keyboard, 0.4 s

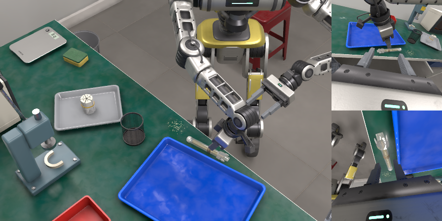R 143 1117 838, -35 91 24, -57 0 -82, 36. L 284 1031 916, -78 34 -52, -55 0 83, 66. Camera 1936, -2 75 66, 100 3 0

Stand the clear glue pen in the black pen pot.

R> a5 f35 w3 x3
